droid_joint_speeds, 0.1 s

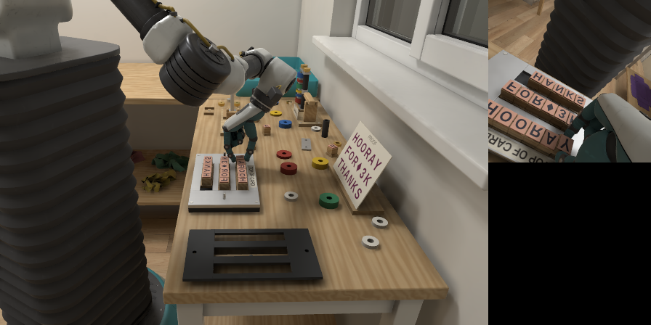R joints -11 51 101 79 -104 -104, 219 -414 45, -11 -13 -99, -48 88 -6, 9, tips 15 30 124, 16 62 125, 6 46 62, -10 43 56, -22 41 51. Torso joints 417. Base. Camera -529 -810 473, 79 40 -46, 47 -88 2

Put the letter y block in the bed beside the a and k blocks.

[0.11, -0.07, -0.17, 0.02, -0.12, -0.10, 1.00, 0.000, 0.000, 0.000, 0.000, 0.000, 0.000, 0.000, 0.000, 0.000, 0.000, 0.000, 0.000, 0.000, 0.000, 0.000, 0.000, 0.000, 0.000, 0.00]
